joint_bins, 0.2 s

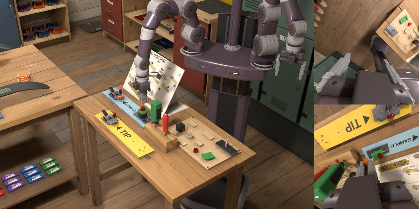R joints 33 22 48 96 3 15 7, 332 -359 164, 0 1 -100, -67 -74 -1, 12. L joints 38 -5 -1 134 0 52 -37, 248 333 429, 0 0 -100, 0 -100 0, 94. Torso joints 899. Base. Camera 2002 431 1346, -77 -33 -55, -39 92 0

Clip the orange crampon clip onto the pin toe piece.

140 156 118 98 127 140 103 0 128 128 128 128 128 128 128 255 128 128 128 128
